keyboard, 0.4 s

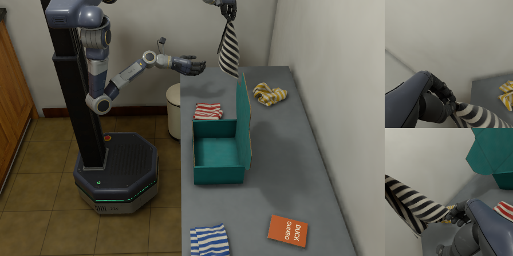R 25 1047 1563, 73 25 64, 66 0 -75, 52, tips 15 14 125, 21 80 125, 4 81 125, -13 81 122, -28 83 109. L 165 850 1602, 22 97 13, -82 26 -50, 0, tips 15 -41 123, 21 -55 126, 4 -54 125, -12 -48 122, -28 -51 110. Base. Camera 2044, 0 69 72, 100 0 0

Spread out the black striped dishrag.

R> x1
